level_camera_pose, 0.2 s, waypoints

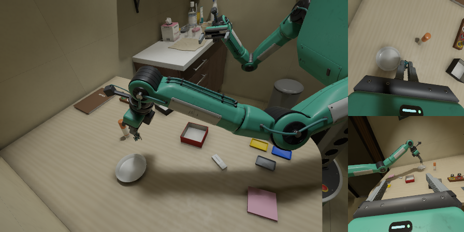R 155 282 829, -36 7 -93, -93 8 36, 110. L -180 396 389, -42 90 15, 32 0 95, 10. Camera 543, -7 67 74, 99 11 0
R539570457464507407407508536110 L455599347458590515532500595010

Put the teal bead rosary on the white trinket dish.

L452603338456589511523500597000
